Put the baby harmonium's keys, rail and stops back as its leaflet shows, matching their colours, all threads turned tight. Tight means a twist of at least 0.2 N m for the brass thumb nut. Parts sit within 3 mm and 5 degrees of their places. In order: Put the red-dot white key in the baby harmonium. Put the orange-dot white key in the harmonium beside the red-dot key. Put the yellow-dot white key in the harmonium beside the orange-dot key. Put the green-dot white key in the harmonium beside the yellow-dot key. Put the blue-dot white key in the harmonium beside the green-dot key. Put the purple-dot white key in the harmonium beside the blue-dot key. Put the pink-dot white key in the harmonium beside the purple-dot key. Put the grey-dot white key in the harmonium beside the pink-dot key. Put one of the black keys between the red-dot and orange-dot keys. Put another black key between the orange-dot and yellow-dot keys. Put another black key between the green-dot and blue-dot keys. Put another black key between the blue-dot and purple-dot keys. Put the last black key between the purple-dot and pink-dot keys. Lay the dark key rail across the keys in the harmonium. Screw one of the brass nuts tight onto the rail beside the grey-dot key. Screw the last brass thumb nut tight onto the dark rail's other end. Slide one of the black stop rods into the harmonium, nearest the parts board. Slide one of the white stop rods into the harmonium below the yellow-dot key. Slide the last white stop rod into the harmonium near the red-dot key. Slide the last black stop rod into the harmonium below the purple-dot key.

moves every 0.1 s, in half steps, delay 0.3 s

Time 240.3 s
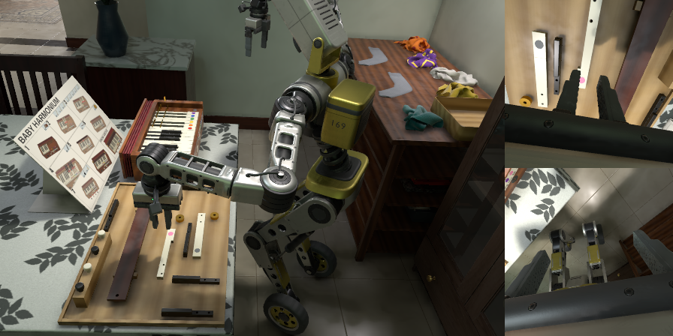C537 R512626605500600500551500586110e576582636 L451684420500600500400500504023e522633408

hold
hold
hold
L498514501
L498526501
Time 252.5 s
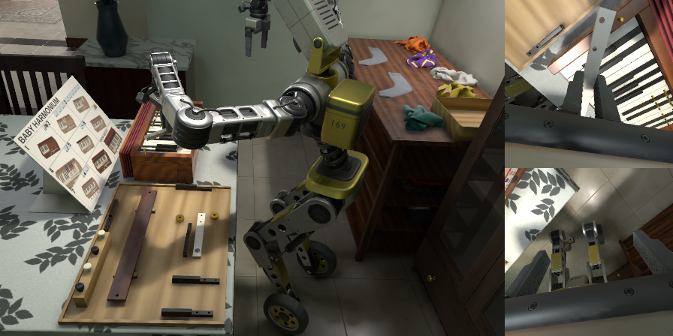C537 R512626605500600500551500586110e576582636 L441657513500600500440500580015e467613447

L492496625501534502500
L491500623501534502500
L489506624501536502500
L489512624503536500500
L489526621501532502500
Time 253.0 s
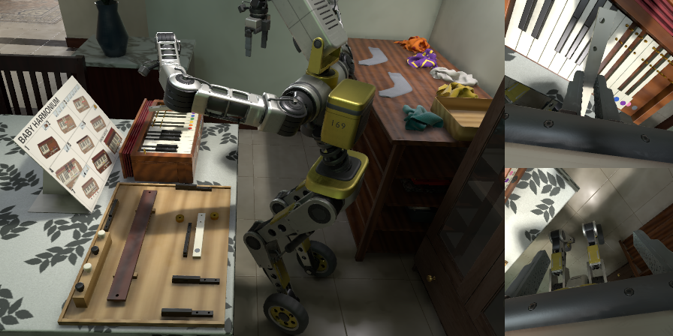C537 R512626605500600500551500586110e576582636 L439655545500600499466501594015e460609473

L491538613501526502500
L492552587501518502500
L492560560501512502500
L494560532
L495554511
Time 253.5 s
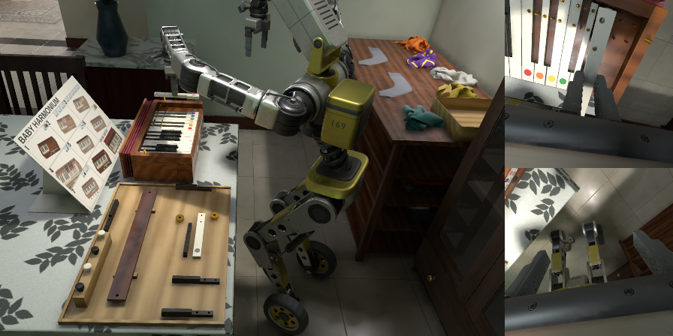C537 R512626605500600500551500586110e576582636 L436662577501600500495501600015e464612509

L496532501501500502500
hold
hold
hold
hold
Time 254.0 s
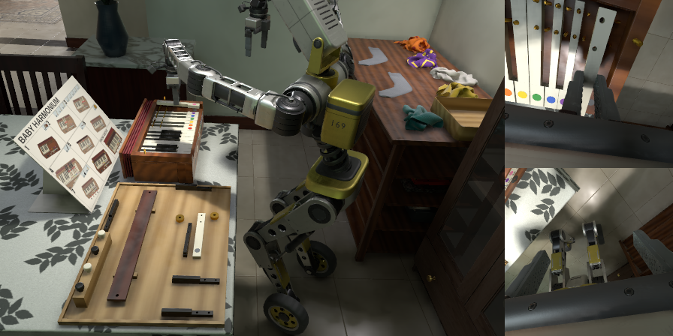C537 R512626605500600500551500586110e576582636 L435674584500600500499500600015e468620519

L499500498
hold
L499500498
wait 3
L498504501500498500500
L498510501500496500500
L501510502
L501508502
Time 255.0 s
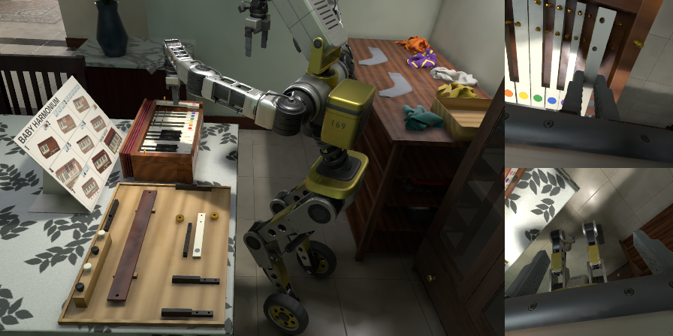C537 R512626605500600500551500586110e576582636 L435674583500600500499500600015e468620519

L500510500
L500514500
L500514500
L500514500
L499512498
